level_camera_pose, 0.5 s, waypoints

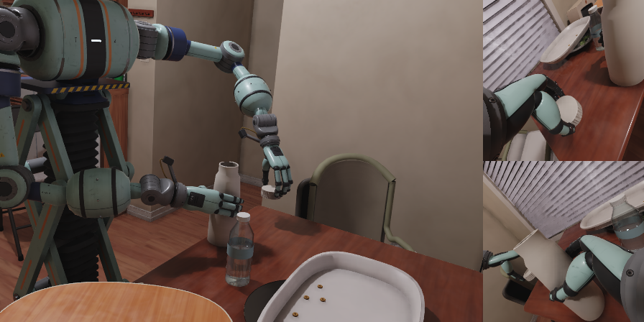R -10 435 1091, 48 34 81, 86 0 -51, 79, tips 15 1 124, 21 96 126, 4 93 126, -13 93 122. L 136 451 1248, 0 100 -1, -48 1 88, 58, tips 15 -11 125, 21 -84 125, 4 -83 125, -12 -78 122. Camera 1306, 2 28 96, 100 -9 0
R498609523548534581586500449079t500500500i500500500m500500500r500500500 L534613562500600499452501588058t500500500i500500500m500500500r500500500

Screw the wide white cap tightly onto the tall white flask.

R498609523548534581586500449059t500516500i500491500m500494500r500497500 L524589551500600499429500570043t501486499i499509500m500504500
